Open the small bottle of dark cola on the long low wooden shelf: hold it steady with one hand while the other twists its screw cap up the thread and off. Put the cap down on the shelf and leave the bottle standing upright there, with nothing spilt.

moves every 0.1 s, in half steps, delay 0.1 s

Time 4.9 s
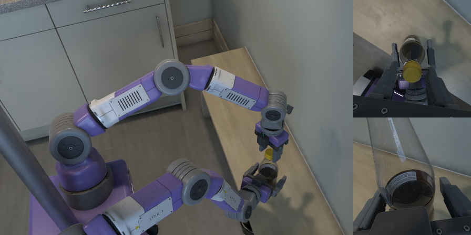C549 R545808446556534576581500441083e479722389 L541774442500600500561500420048e472687451

R500500500500500500460
R500500500500500500460
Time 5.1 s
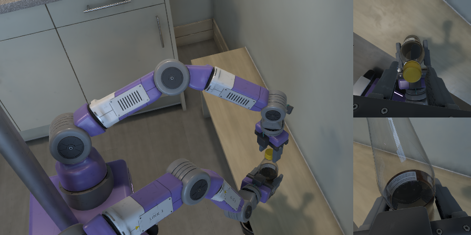C549 R545808446556534576581500441065e479722389 L541774442500600500561500420048e472687451

R500500500500500500490
R500500500500500500490
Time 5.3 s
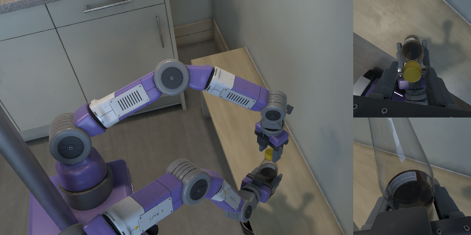C549 R545808446556534576581500441063e479722389 L541774442500600500561500420048e472687451

R500500500500500500490
R500500500500500500490
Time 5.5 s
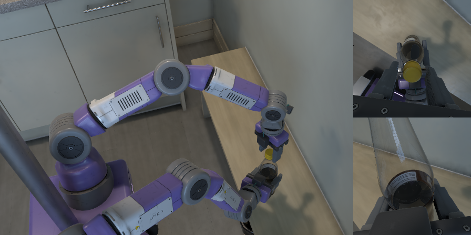C549 R545808446556534576581500441063e479722389 L541774442500600500561500420048e472687451

hold
hold
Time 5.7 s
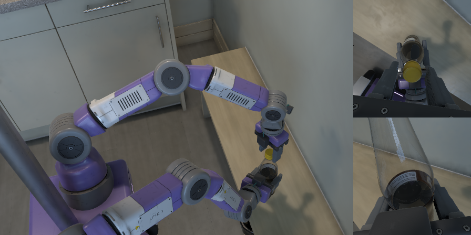C549 R545808446556534576581500441063e479722389 L541774442500600500561500420048e472687451

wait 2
L500500500500500500460
L500500500500500500460
L500500500500500500460
hold
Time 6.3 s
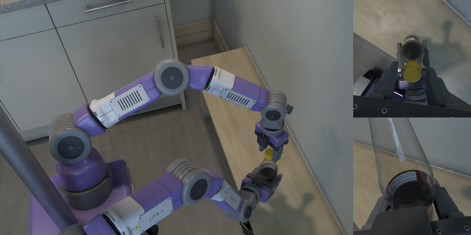C549 R545808446556534576581500441063e479722389 L541774442500600500561500420042e472687451

L500500500500500500460
L500500500500500500469
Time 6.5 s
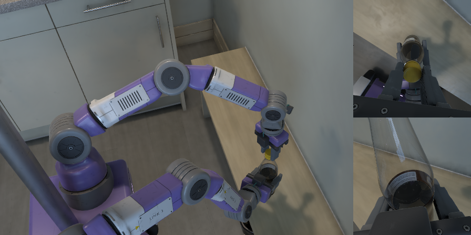C549 R545808446556534576581500441063e479722389 L541774442500600500561500420031e472687451

L500500500500496500500
L500500500500486500500
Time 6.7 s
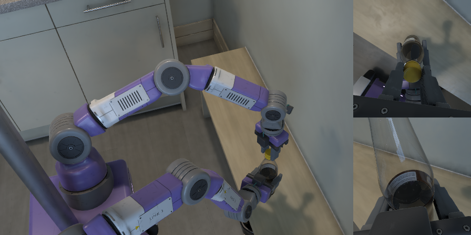C549 R545808446555534576581500441063e479722389 L541774442500600500561500421031e472687451

L500500500500470500500
L500500500500448500500
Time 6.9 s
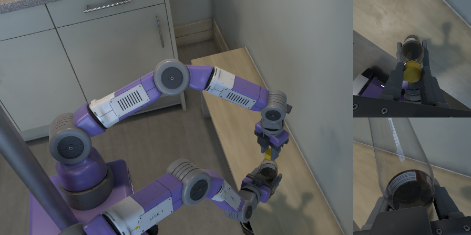C549 R545808446555534576581500442063e479722389 L541774442500600500569500427031e473687451

L500500500500430500500
L500500500500414500500
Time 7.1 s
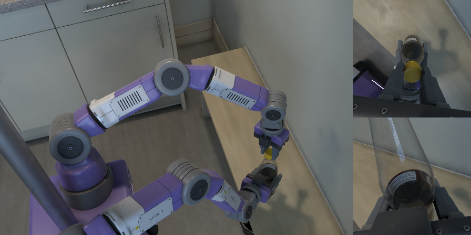C549 R545808446555534576581500442063e479722389 L541774442500600500585500447031e473686450

L500500500500402500500
L500500500500396500500
